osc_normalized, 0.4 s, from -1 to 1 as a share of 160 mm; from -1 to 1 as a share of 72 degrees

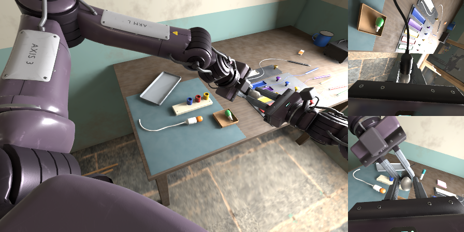R 608 20 227, 40 89 -21, 89 -33 32, 33. L 617 52 224, 62 -44 -65, 68 -12 72, 27. Camera 122 40 614, 54 33 -78, 52 -85 0

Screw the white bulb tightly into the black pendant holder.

[-0.001, -0.001, 0.001, -0.005, -0.002, -0.002, 0.53, 0.000, 0.000, 0.000, 0.000, 0.000, 0.000, 1.00]
